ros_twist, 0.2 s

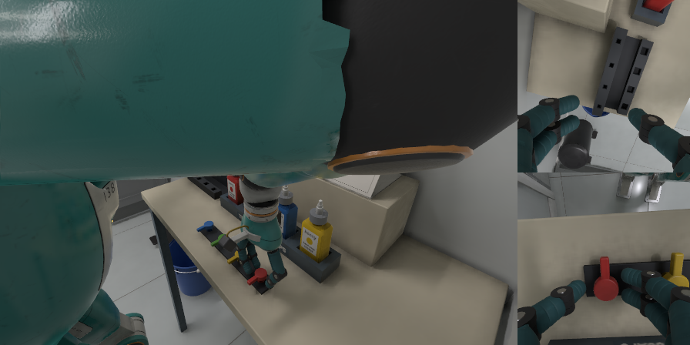R 375 -191 30, -1 -1 -100, -20 98 -1, 36, tips 0 -27 145, 12 26 146, -12 26 146. L 464 289 220, 0 -1 -100, -91 -42 0, 50, tips 0 34 145, 12 -33 146, -12 -33 147. Base. Camera 205 -490 427, 43 78 -44, 87 -48 0

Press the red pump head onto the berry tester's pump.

right_twist: {linear: {x: 0.001, y: -0.001, z: -0.006}, angular: {x: 0.00, y: 0.00, z: 0.00}}
right_gripper: {position: 0.037}
right_thumb: {thumb_x: 0.000, thumb_y: 0.000, thumb_z: 0.000}
right_index: {index_x: 0.000, index_y: 0.000, index_z: 0.000}
right_middle: {middle_x: 0.000, middle_y: 0.000, middle_z: 0.000}
left_twist: {linear: {x: 0.000, y: 0.000, z: 0.000}, angular: {x: 0.00, y: 0.00, z: 0.00}}
left_gripper: {position: 0.051}
left_thumb: {thumb_x: 0.000, thumb_y: 0.000, thumb_z: 0.000}
left_index: {index_x: 0.000, index_y: 0.000, index_z: 0.000}
left_middle: {middle_x: 0.000, middle_y: 0.000, middle_z: 0.000}
cmd_vel: {linear: {x: 0.000, y: 0.000}, angular: {z: 0.00}}
